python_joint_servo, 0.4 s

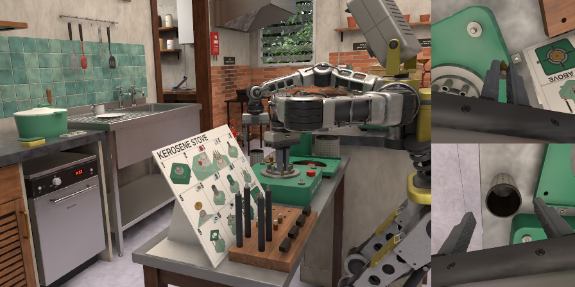R joints 107 13 -124 56 -58 77 106, 576 -129 895, -1 0 -100, -95 -30 1, 83. L joints 92 54 -91 122 91 -90 34, 368 192 883, 0 1 -100, 56 83 0, 11. Torso joints 333. Base. Camera 35 1324 1207, 44 -87 -20, -90 -44 -4
right.servo_j([1.870, 0.223, -2.169, 0.975, -1.019, 1.336, 1.859])
right.gripper.move(0.083)
left.servo_j([1.608, 0.938, -1.595, 2.124, 1.595, -1.571, 0.589])
left.gripper.move(0.011)
torso.move(0.333)
base.move(0.000, 0.000, 0.000)

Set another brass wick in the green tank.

right.servo_j([1.872, 0.224, -2.168, 0.975, -1.018, 1.338, 1.858])
left.servo_j([1.658, 0.626, -1.567, 2.011, 1.662, -1.593, 0.790])
left.gripper.move(0.000)
torso.move(0.332)
